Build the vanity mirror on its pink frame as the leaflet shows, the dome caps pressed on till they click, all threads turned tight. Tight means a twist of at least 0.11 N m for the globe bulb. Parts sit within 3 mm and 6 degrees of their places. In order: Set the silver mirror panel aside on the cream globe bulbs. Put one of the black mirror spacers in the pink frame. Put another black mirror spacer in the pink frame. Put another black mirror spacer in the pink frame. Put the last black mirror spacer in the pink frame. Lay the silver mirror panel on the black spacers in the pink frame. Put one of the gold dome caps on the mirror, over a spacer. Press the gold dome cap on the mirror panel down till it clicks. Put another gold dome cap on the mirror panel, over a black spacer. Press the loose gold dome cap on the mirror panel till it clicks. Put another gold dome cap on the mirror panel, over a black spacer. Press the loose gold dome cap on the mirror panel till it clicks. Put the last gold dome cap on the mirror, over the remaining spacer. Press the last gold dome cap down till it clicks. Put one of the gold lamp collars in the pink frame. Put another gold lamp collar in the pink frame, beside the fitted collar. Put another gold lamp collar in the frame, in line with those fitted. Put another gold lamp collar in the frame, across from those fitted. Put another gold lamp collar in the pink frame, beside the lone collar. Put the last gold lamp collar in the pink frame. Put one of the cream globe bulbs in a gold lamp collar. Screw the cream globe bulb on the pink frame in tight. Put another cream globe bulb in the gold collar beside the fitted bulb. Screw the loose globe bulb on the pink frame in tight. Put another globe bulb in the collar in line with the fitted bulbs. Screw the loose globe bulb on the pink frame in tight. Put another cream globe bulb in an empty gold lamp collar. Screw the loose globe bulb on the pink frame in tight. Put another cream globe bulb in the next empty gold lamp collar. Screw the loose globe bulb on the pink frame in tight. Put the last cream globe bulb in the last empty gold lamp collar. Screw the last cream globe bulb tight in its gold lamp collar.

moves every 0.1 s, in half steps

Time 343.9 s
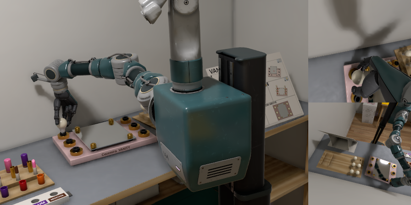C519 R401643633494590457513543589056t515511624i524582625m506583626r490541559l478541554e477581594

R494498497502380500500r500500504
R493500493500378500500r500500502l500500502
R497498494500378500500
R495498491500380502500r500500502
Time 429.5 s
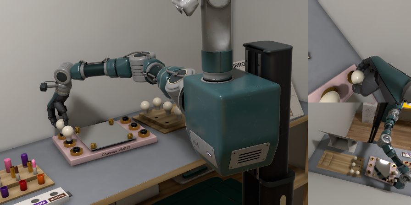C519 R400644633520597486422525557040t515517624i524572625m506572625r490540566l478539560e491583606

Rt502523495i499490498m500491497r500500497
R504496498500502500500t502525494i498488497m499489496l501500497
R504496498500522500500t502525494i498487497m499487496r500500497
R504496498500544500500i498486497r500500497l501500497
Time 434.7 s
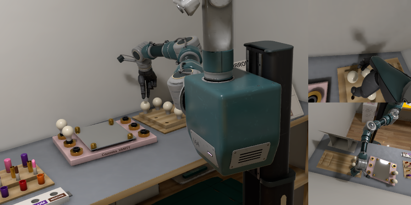C519 R484639692498597475512525596060t515509624i524585626m506585625r490540566l479539559e532574612

hold
hold
hold
R499498494
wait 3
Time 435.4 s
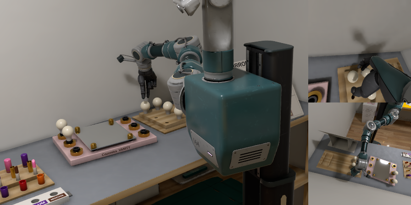C519 R484638691498597476512524596060t515509624i524585626m506585625r490540566l479539559e532574612

R498518496
R496536496
R496548496
R498544496
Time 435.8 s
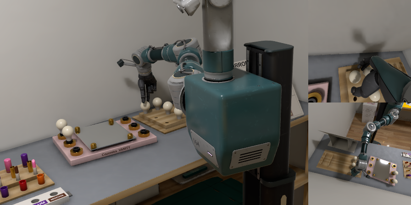C519 R484644691498597475512525596060t515509624i524585626m506585625r490540566l479539559e532576612

R500534496
R500520496
R500508496
hold
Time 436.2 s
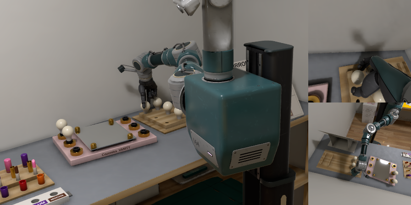C519 R484650691498597475512525596060t515509624i524585626m506585625r490540566l479539559e531578612

hold
Rt500503500i500498500m500497500
Rt500505500i500496500m500495500
Ri500496500m500495500
Rt500504500i500495500m500495500
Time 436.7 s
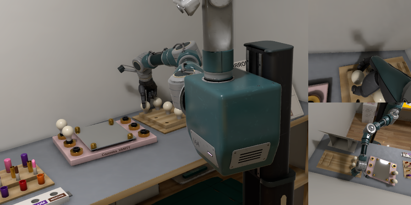C519 R484650691498597476512525596052t515513624i524581626m506580625r490540566l479539559e531578612

Rt500504500i500495500m500495500
Rt500504500i500495500m500495500
Rt500504500i500494500m500495500
Rt500504500i500494500m500495500
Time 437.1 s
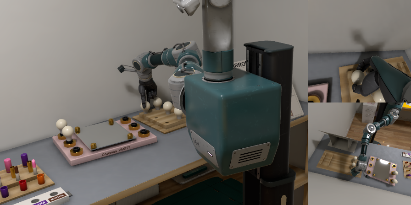C519 R484650691498597476512525596041t515517624i524574626m506574625r490540566l479539559e531578612

Rt500504500i500494500m500495500
Rt500499500i500494500m501500500
Rt500502500i500498500m500499500
Rt500508499i499497499m500496499r500500499l500500499
